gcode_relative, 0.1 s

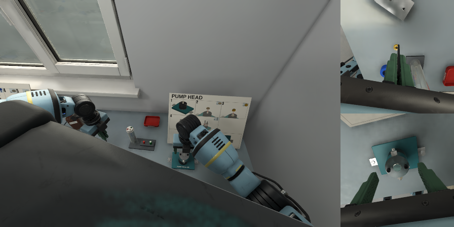R 388 77 109, 1 -1 -100, 32 -95 1, 76. L 295 463 151, -2 -6 -100, 100 -1 -2, 4. Base. Head 22 48. Camera 83 30 721, 62 25 -74, 37 -93 0

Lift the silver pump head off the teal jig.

T2 G91 G1 X-2.3 Y17.9 Z-7.7 A-0.1 B-0.2 C-4.8 S0.1
